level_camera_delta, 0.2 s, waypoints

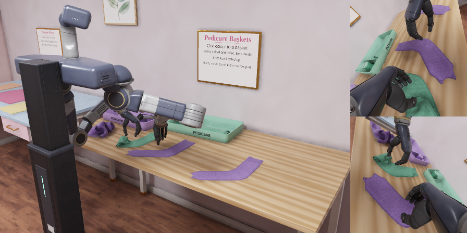R -107 664 1553, -1 100 1, -13 -1 99, 35, tips 15 22 124, 21 72 125, 4 71 125, -12 71 121, -28 74 109. L -268 680 1700, -11 99 -4, -99 -12 -7, 38, tips 15 -21 124, 21 -73 126, 4 -74 126, -13 -74 122, -28 -76 109. Base. Camera 751, -1 32 95, 100 2 0

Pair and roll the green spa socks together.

R500500500500500500501t500500500i501501500m500501500r500500500l500500500 L495496500500502492500t500500500i500500500m500500500r500500500l500500500 B500500500
